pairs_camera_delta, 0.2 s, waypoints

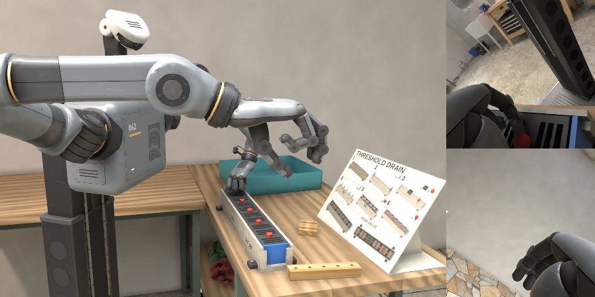R 116 19 568, 49 83 25, 86 -51 0, 31, tips 17 23 124, 26 71 124, 6 70 124, -13 40 66. L 54 180 1466, -2 98 19, 54 -15 83, 4, tips 17 -31 106, 25 -58 108, 6 -45 64, -14 -43 56. Base. Camera 565, 0 -98 -21

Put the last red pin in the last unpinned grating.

R: position x=+1 y=+0 z=+0 thumb thumb_x=+0 thumb_y=+0 thumb_z=+0 index index_x=-1 index_y=-1 index_z=+0 middle middle_x=+0 middle_y=+0 middle_z=+0 ring ring_x=+0 ring_y=+0 ring_z=+0 | L: position x=-1 y=-2 z=+0 rotation rx=-0.1 ry=-0.1 rz=+0.0 grip=-4 thumb thumb_x=+0 thumb_y=-1 thumb_z=+0 index index_x=+0 index_y=+1 index_z=+0 middle middle_x=+0 middle_y=+0 middle_z=+0 ring ring_x=+0 ring_y=+0 ring_z=+0 | base forward=+0 left=+0 turn_left=+0.0
